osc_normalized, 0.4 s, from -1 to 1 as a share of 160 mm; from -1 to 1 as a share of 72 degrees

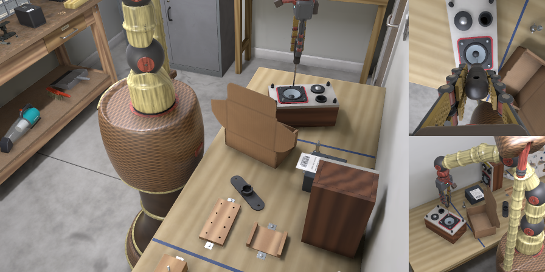R 478 291 306, 0 -1 -100, 34 -94 1, 29. Base. Camera 692 -876 935, -35 66 -66, 91 41 -7

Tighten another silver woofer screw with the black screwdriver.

[-0.094, 0.042, 0.000, 0.002, 0.006, 0.609, 0.69, 0.000, 0.000, 0.000]
